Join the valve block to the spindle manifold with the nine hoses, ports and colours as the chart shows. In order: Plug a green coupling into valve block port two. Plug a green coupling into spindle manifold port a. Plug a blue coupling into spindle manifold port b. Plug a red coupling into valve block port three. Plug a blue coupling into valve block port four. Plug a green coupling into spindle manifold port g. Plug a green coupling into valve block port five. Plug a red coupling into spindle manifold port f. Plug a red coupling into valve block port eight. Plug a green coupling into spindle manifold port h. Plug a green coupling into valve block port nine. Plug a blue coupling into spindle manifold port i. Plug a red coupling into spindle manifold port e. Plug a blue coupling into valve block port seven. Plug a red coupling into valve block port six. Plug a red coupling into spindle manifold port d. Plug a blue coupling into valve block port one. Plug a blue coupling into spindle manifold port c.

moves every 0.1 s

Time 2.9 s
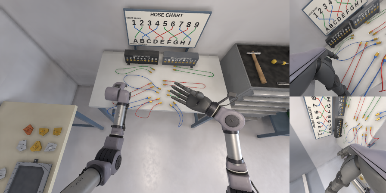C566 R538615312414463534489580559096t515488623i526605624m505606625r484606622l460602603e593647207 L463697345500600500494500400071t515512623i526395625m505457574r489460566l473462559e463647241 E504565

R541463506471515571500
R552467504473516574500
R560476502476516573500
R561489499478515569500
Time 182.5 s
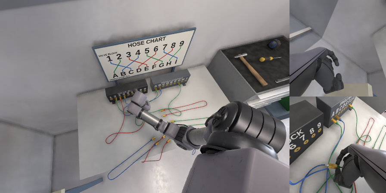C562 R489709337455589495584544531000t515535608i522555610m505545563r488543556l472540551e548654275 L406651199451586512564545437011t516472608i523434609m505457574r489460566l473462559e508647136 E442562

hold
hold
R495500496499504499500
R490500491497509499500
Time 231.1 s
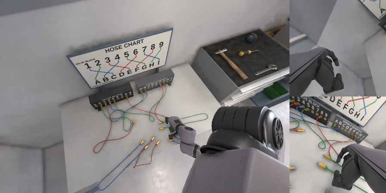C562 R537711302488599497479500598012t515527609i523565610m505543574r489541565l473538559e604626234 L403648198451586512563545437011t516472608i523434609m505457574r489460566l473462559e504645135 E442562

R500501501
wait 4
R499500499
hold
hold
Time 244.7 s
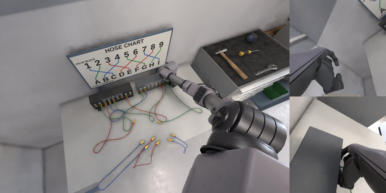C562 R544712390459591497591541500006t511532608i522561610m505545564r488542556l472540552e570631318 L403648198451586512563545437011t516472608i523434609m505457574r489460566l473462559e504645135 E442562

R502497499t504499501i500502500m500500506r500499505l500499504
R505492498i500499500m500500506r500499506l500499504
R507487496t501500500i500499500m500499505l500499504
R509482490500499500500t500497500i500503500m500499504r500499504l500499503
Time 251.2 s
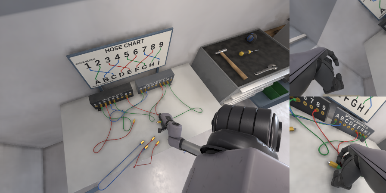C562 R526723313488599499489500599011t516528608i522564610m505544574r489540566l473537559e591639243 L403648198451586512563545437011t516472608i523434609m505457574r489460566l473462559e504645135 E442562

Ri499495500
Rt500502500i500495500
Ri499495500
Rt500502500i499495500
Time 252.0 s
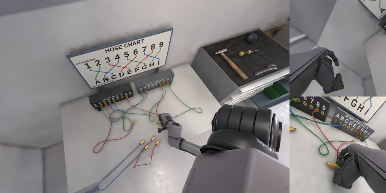C562 R526723313488599499489500599002t516533608i522555609m505544573r489540565l473537559e591639243 L403648198451586512563545437011t516472608i523434609m505457574r489460566l473462559e504645135 E442562

Ri499491495m500500497r500500497l500500497
Rt501509497m500500497r500500497
R500499499m500500497l500500498
R500497499i499491496m500500497r500500497l500500498
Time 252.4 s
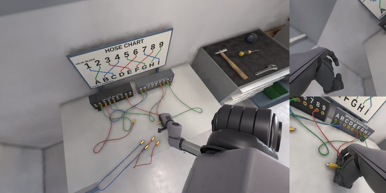C562 R526723313488599499489500599000t514534607i522554608m505544569r489540561l473537556e591639243 L403648198451586512563545437011t516472608i523434609m505457574r489460566l473462559e504645135 E442562

R500492499m500500497r500501497l500500498
R500487500
R497482502t502510496i499491495m500500497r500501497l500501498
R493477506
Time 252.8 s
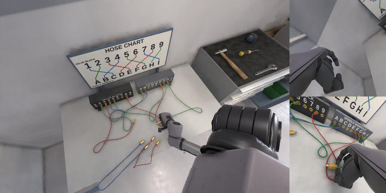C562 R526718313488599499489500599000t514534608i521554609m505544566r488541558l473538554e593638242 L403648198451586512563545437011t516472608i523434609m505457574r489460566l473462559e504645135 E442562

R485475512
R480476516t503509496m500501498r500501499l500501498
R480480515
R486487511
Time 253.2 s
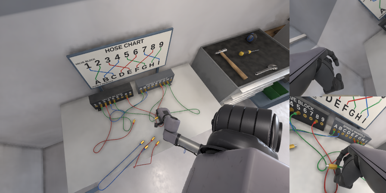C562 R519709319487599499489500599000t514535608i521554609m505545563r488542556l473539552e589641244 L403648198451586512563545437011t516472608i523434609m505457574r489460566l473462559e504645135 E442562

R494494505
R498498502
hold
hold
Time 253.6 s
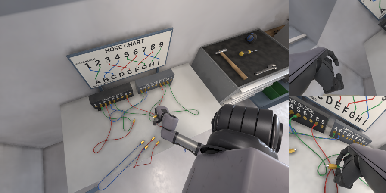C562 R518707320488599499489500599000t514535608i521554609m505545563r488542556l472539551e588642245 L403648198451586512563545437011t516472608i523434609m505457574r489460566l473462559e504645135 E442562

R496500502498504500500t503512494i499488492r500501500l500501500
R492500503497509501500t504513494i499487492
R486500506495516502500t504514494
R482501508494523503500i499487492
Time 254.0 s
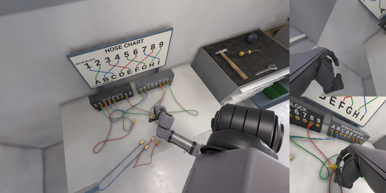C562 R514707321485599496505505600000t514535608i521553609m505545563r488543556l472540551e583644246 L403648198451586512563545437011t516472608i523434609m505457574r489460566l473462559e504645135 E442562

R475501510492530503500
R471501512490535503500
R469501512489537504500
R470501513489538504500
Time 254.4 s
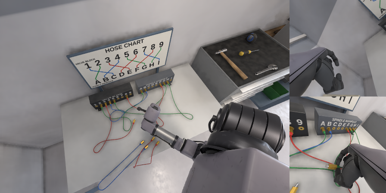C562 R502708326476597491551520583000t514535608i521553609m505545563r488543556l472540551e564651253 L403648198451586512563545437011t516472608i523434609m505457574r489460566l473462559e504645135 E442562

R471502511489537503500
R471501511489536503500
R471501511489536504500
R472501512489536504500
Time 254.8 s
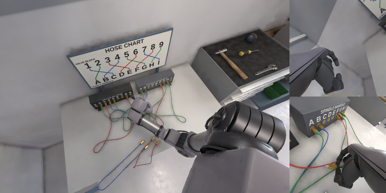C562 R489709330466594492584534542000t514535608i521553609m505545563r488543556l472540551e546653265 L403648198451586512563545437011t516472608i523434609m505457574r489460566l473462559e504645135 E442562

R473502513490533503500
R474502514491530503500
R477504518493524502500
R480505523495516502500
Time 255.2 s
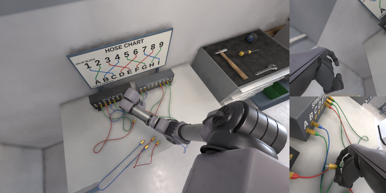C562 R479710337460592496592540503000t514535608i521553609m505545563r488543556l472540551e533650279 L403648198451586512563545437011t516472608i523434609m505457574r489460566l473462559e504645135 E442562

R483506527497509501500
R486505528
R490504524
R493502519
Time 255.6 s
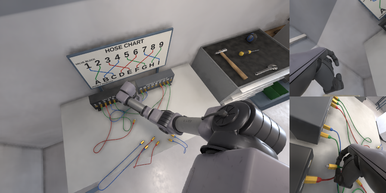C562 R473712348459591496591541497000t514535608i521553609m505545563r488543556l472540551e524645289 L403648198451586512563545437011t516472608i523434609m505457574r489460566l473462559e504645135 E442562

R495501513
R496501509
hold
hold
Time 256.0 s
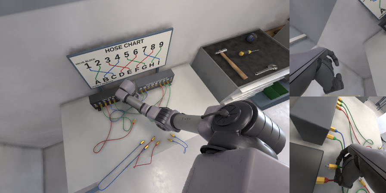C562 R472712351459591496591541498000t514535608i521553609m505545563r488543556l472540551e521642293 L403648198451586512563545437011t516472608i523434609m505457574r489460566l473462559e504645135 E442562

hold
R499499502501501500500
R498499504501502500500
R497498507
R496498509501501500500
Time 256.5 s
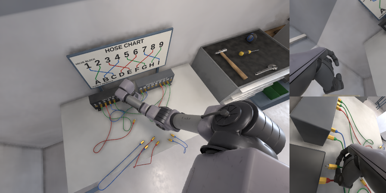C562 R471712352459591498591541497000t514535608i521553609m505545563r488543556l472540551e520642294 L403648198451586512563545437011t516472608i523434609m505457574r489460566l473462559e504645135 E442562

R496498510501501500500
R496499509
R496499509
R496498508
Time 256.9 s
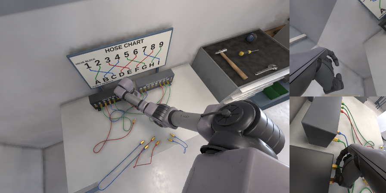C562 R470712356459591499591541496000t513535608i521554609m505545563r488543556l472540551e518639297 L403648198451586512563545437011t516472608i523434609m505457574r489460566l473462559e504645135 E442562

R496497508
R496497508
R496497507
hold
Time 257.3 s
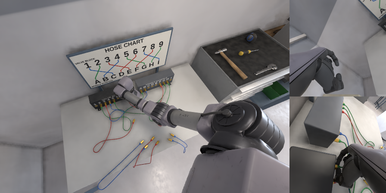C562 R470712357459591498591540496000t513536608i521554609m505545563r488543556l472540551e516638298 L403648198451587512563544437011t516472608i523434609m505457574r489460566l473462559e504645135 E442562

R496496506
hold
Rt506515492i499484489
R495496507t507519489i499481486
R494496509
R492495512t507519489i499480485
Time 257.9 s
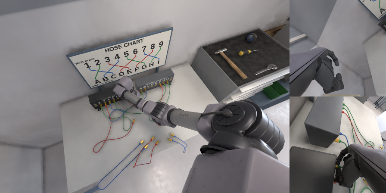C562 R469712357460591498591540495000t513537607i521554609m505545563r488543556l472540551e516638299 L403648198451587512563544437011t516472608i523434609m505457574r489460566l473462559e504645135 E442562

R490494514
R489492516
R490493515
R490492517
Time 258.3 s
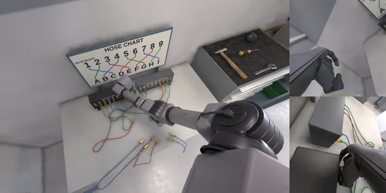C563 R472714359460592498592540494000t512537607i522554610m505545563r488543556l472540551e517637301 L406650198451587512563544436011t516472608i523434609m505457574r489460566l473462559e507646135 E442562

R489492518
hold
Rt506518490i498480486
hold
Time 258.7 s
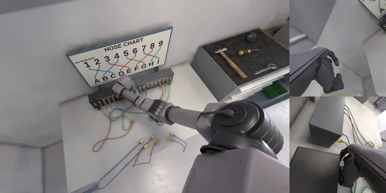C563 R472714359460592498592539494000t512538607i522555609m505545563r488543556l472540551e516637301 L406650198451587512563544436011t516472608i523434609m505457574r489460566l473462559e507646135 E442562

hold
hold
R492494509
R494495506
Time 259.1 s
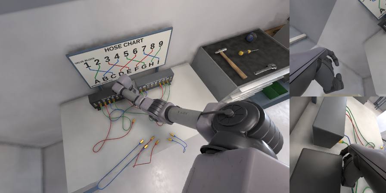C563 R472713360460592498592540495000t507540606i522555610m505545563r488543556l472540551e516636302 L406650198451587512563544436011t516472608i523434609m505457574r489460566l473462559e507646135 E442562

R497497500
R499500494
R500502492
R501503491
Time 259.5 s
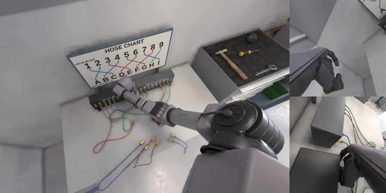C562 R468711359459591500591541496000t509539607i522555610m505545563r488543556l472540551e515637298 L403648198451586512563545437011t516472608i523434609m505457574r489460566l473462559e504645134 E442562

R502503491
hold
hold
hold
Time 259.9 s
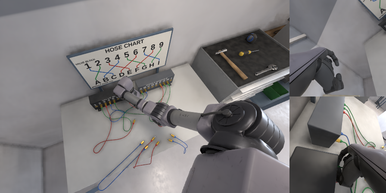C562 R469712358459591500591541496000t512537608i522554610m505545563r488543556l472540551e516638298 L403648198451586512563545437011t516472608i523434609m505457574r489460566l473462559e504645134 E442562

R499501497t504515491i499484489
R498501498t501505498i499494497
Rt500499500i500500501
Ri500501500
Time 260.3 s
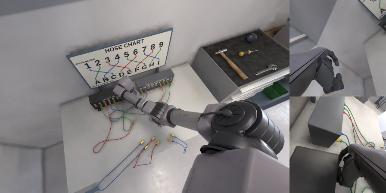C562 R469712358459591499591541496000t512536608i522555611m505545563r488543556l472540551e515638298 L403648198451586512563545437011t516472608i523434609m505457574r489460566l473462559e504645135 E442562

Rt500499500
R499501499t500499500i500501499
Rt500497500i500502499
Rt502494500i501506499m500499503r500499503l500499502
R500499499t503494500i501506499m500499507r500499505l500498505
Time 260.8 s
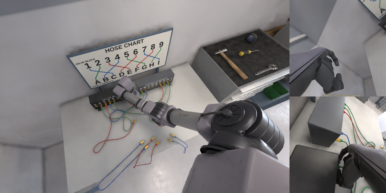C562 R468712358459591499591541496004t512533608i522559610m505544564r488543557l472540552e515638298 L403648198451586512563545437011t516472608i523434609m505457574r489460566l473462559e504645135 E442562

R501497499t503498500m500498507r500499505l501498506
R504493498i500501500m500500506r500499505l500499505
R506487495i500499500m500500505r500499505l500499503
R510483490t500497500i500503500r500499504l500500502
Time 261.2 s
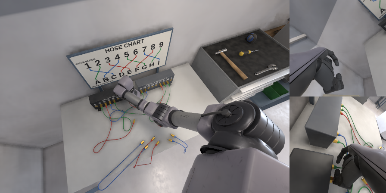C562 R470709357459591499591541496007t515531608i522563609m505543572r489541563l473538558e518640297 L403648198451586512563545437011t516472608i523434609m505457574r489460566l473462559e504645135 E442562

R514480485500498499500t500496500i500503500
R520481480502495499500r500499501l500500501
R527484476504492499500t501499500
R533492474505489498500
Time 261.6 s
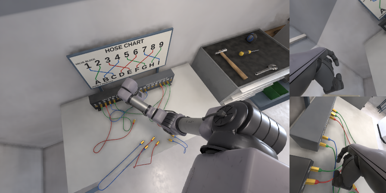C562 R479701348460592500592540505012t515527608i523565609m505543574r489540566l473537559e530646289 L403648198451586512563545437011t516472608i523434609m505457574r489460566l473462559e504645134 E442562

R536497477506486498500
R532500482506487498500
R524501488505491499500
R512501494503495499500
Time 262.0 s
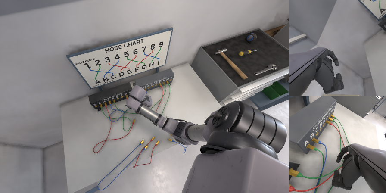C562 R491700341462593501590537522012t516527608i523565609m505543574r489540566l473537559e544651278 L403648198451587512563544437011t516472608i523434609m505457574r489460566l473462559e504645135 E442562

hold
hold
hold
B498504498
B492515491
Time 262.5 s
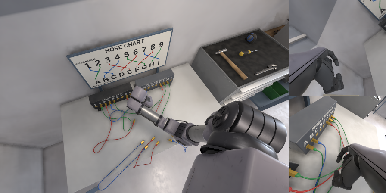C562 R492700341463593501590536524012t516527608i523565609m505543574r489540566l473537559e545652277 L403648198451586512563545437011t516472608i523434609m505457574r489460566l473462559e504645134 E442562

B485529481
B478542473
B476546470
B477544472
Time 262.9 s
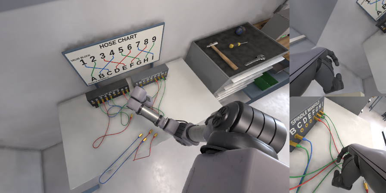C563 R495702341463593501590536523012t516527608i523565609m505543574r489540566l473537559e549653274 L406650198451586512563544436011t516472608i523434609m505457574r489460566l473462559e506647132 E442562

B482534478
B491518489
hold
hold
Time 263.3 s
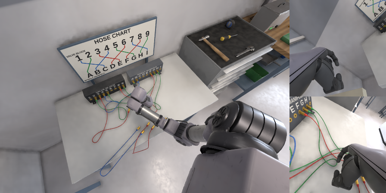C563 R498697342463593501590536523012t516527608i523565609m505543574r489540566l473537559e551647279 L408644200451586512563544436011t516472608i523434609m505457574r489460566l473462559e509641136 E442562

hold
hold
hold
hold
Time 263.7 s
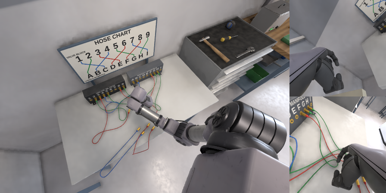C562 R498697342463593501590536523012t516527608i523565609m505543574r489540566l473537559e551648278 L408644200451586512563545436011t516472608i523434609m505457574r489460566l473462559e509641136 E442562

hold
hold
R505500497501498499500
R511500494502495498500
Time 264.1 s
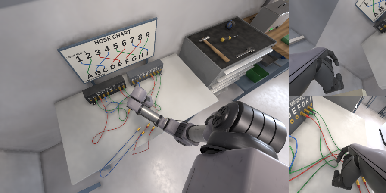C562 R498696342463593501590536524012t516527608i523565609m505543574r489540566l473537559e551648278 L408644200451586512563545436011t516472608i523434609m505457574r489460566l473462559e509641136 E442562

R522502486503489497500
R532503480504484495500
R542504474506480494500
R545503473506479493500
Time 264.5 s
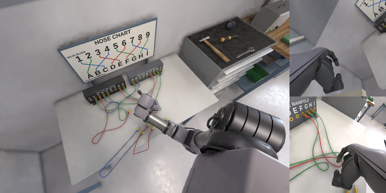C562 R511697334469595500585528544012t516527608i523565609m505543574r489540566l473537559e564648267 L408644200451586512563545436011t516472608i523434609m505457574r489460566l473462559e509641136 E442562

R548503470507477493500
R549504470507476493500
R550504468507476492500
R547504471507477493500
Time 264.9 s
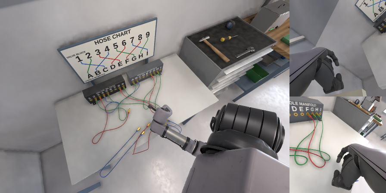C562 R531699322480598500568514572012t516527608i523565609m505543574r489540566l473537559e585642248 L408645200451587512563544436011t516472608i523434609m505457574r489460566l473462559e509641136 E442562

R544504473507478494500
R543506475506480494500
R535509482505485495500
R524512491503490497500
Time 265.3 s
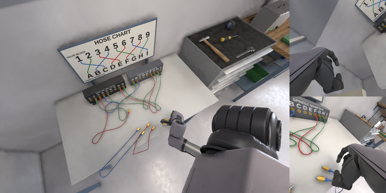C562 R547701313488599503547503588012t516527608i523565609m505543574r489540566l473537559e602630236 L408644200451587512563544436011t516472608i523434609m505457574r489460566l473462559e509641136 E442562

R512513499502495499500
R506513503
R503510504
R501506503500500500500
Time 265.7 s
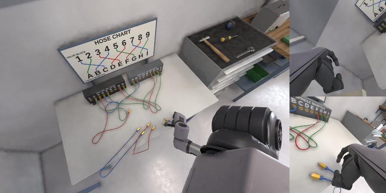C562 R552706312489599505541500591012t516527608i523565609m505543574r489540566l473537559e605628238 L408644200451586512563545436011t516472608i523434609m505457574r489460566l473462559e509641136 E442562

hold
R500501500
hold
hold
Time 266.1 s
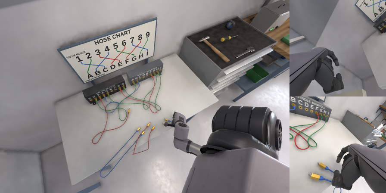C562 R552707313489599505541500591012t516527608i523565609m505543574r489540566l473537559e605628238 L408644200451586512563545436011t516472608i523434609m505457574r489460566l473462559e509641136 E442562

R500506501
R499514502
R499521503500499500500
R499523502
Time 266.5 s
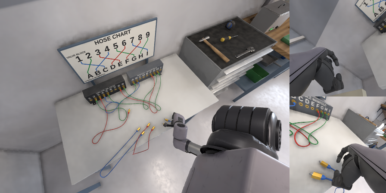C562 R552713314489599505541500591012t516527608i523565609m505543574r489540566l473537559e604630240 L408644200451586512563545436011t516472608i523434609m505457574r489460566l473462559e509641136 E442562

R500519501
R500513500
R497507502
R494504503
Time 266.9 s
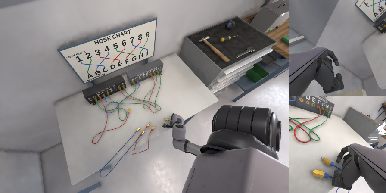C562 R552718314489599505541500591012t516527608i523565609m505543574r489540566l473537559e601632241 L408644200451586512563545436011t516472608i523434609m505457574r489460566l473462559e509641136 E442562

R491502504
R489501504
R488500505
R489500504
